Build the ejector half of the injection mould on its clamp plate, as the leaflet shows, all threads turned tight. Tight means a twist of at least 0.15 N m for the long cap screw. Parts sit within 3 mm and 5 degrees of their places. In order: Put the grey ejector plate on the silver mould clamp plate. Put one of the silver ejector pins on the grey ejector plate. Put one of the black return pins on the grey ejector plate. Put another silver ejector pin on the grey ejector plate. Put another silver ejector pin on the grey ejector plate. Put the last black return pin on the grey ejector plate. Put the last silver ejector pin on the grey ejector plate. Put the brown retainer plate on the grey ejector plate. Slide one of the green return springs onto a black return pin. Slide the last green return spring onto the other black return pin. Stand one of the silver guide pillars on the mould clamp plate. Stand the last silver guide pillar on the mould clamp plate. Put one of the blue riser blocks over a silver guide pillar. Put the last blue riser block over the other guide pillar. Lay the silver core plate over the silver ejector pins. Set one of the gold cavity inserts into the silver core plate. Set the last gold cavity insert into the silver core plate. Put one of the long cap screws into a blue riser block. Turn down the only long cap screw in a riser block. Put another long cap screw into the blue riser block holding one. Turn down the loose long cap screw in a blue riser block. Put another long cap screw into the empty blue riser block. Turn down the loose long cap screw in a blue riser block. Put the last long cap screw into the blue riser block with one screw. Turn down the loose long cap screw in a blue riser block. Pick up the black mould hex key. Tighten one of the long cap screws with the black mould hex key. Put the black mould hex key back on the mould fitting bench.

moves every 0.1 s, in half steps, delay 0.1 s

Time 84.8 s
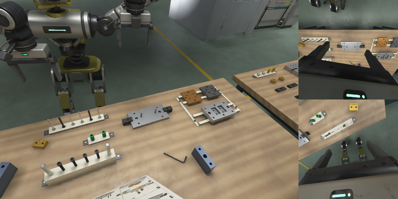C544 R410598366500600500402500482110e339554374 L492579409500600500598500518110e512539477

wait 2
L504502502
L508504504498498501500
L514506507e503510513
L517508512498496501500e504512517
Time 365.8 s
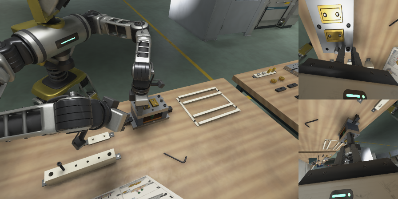C544 R488601333531572562410500544021e402582300 L501635364500600500525500403019e497575436

L500500500500376500500e498490501
L500500500500378500500
L500500500500378500500e497488497
L500500500501378502500
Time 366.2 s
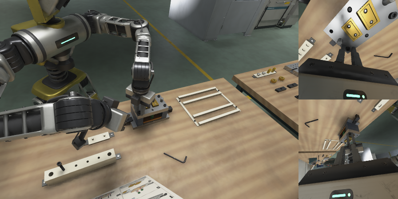C544 R488601333531572562410500544021e402581300 L501635364500600500596500470019e497573436

L500498500498378501500
L500500500500378500500e498494501
L500500500500376500500
L499500498500376500500e496488495
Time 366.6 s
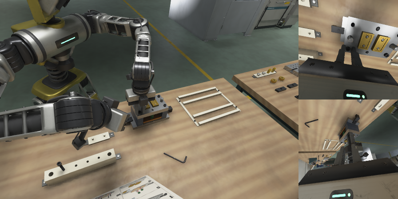C544 R488601333531572562410500544021e402582300 L501635364500600500583500556019e496572436

L500500500500378500500
L501500502500378500500
L501500502500378500500e497488500
L500500500500378500500
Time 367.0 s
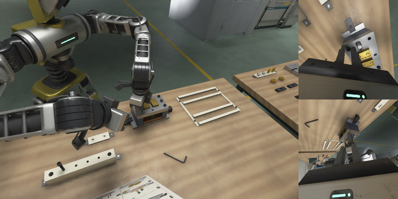C544 R488601333531572562410500544021e402581300 L501635364500600500508500600019e496569435

L499500498500378500500
L500500500500376500500e496486501
L501500502499376498500
L500498500499386498481
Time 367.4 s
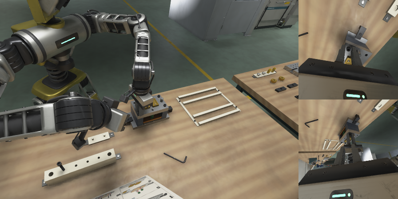C544 R488601333531572562410500544021e402582300 L501635364500600500434500575019e495568435

L500498500500428500500
L500500500500472500500
hold
hold
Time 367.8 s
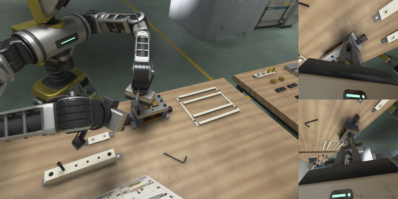C544 R488601333531572562410500544021e402582300 L501635364500600500408500540012e495566435

hold
L502500499500550500500e500500500
L502500499500600500500
L502500499500622500500
L500500500500622500500e504510505
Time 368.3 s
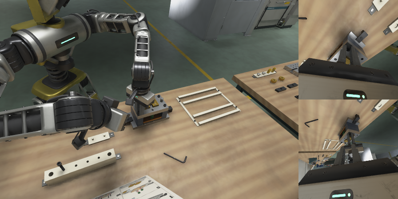C544 R488601333531572562410500544021e402581300 L501635364500600500436500577012e495568435

L500498500500622500500
L500498500500622500500
L500498500500624500500e503510500
L500498500500624500500
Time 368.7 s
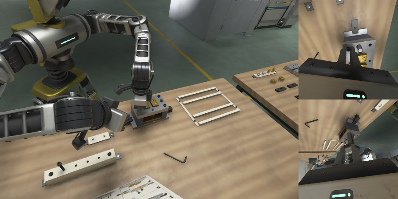C544 R488601333531572562410500544021e402582300 L501635364500600500509500600012e496570436

L500498500500622500500e502504499
L500498500500622500500
L500498500500622500500
L500498500500622500500e502510499
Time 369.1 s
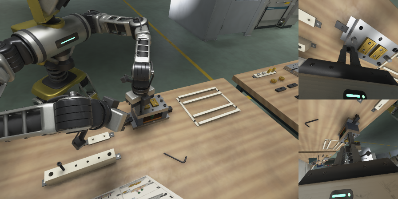C544 R488601333531572562410500544021e402581300 L501635364500600500589500545012e497572436

L500498500500624500500
L500498500500624500500e500502500
L500498500500622500500
L500498500500622500500
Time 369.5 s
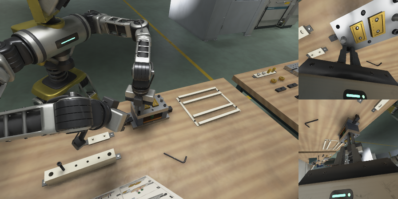C544 R488601333531572562410500544021e402582300 L501635364500600500595500468012e497573436

L500498500500622500500e500506497
L500498500500624500500
L500498500499624498500
L502498499499622498500e501502504
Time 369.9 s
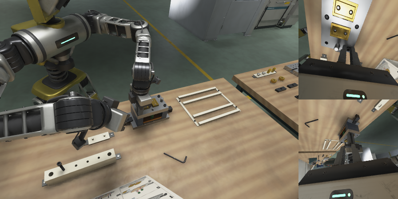C544 R488601333531572562410500544021e402581300 L501635364499600500534500406012e497575436

L500498500500622500500
L502498499500622500500
L500498500500622500500e500500500
L500498500500614500510
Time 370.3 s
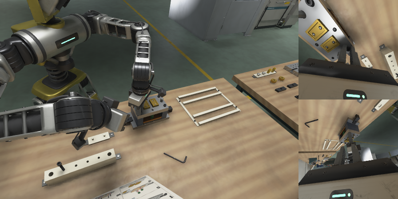C544 R488601333531572562410500544021e402582300 L501635364500600500448500415012e497576436

L500498500500574500507
L500500500
L500502500500502500500
L500502500500494500481
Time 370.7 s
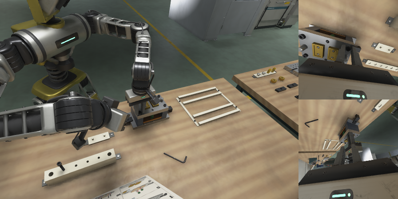C544 R488601333531572562410500544021e402581300 L501635364500600500411500454019e497576436

hold
hold
hold
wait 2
L500500500500502500500
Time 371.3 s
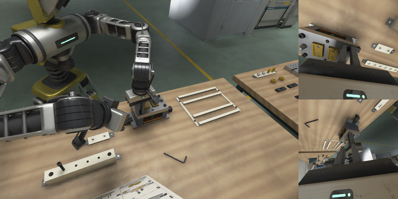C544 R488601333531572562410500544021e402581300 L501635364500600500412500452012e497576436

L500500500500506500500
hold
hold
R484508493494492502504 L500500500500502500510
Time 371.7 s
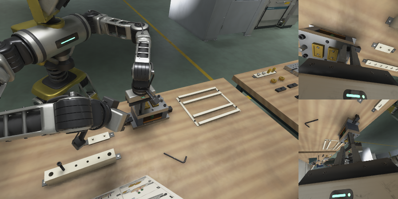C544 R488601333531572562410500544021e402581300 L501635364500600500411500454012e497576436

R466516484487480506500 L500500500500502500507
R444526473478466508500 L500500500500500500500
R427534464471456508500
R408542454462444508500
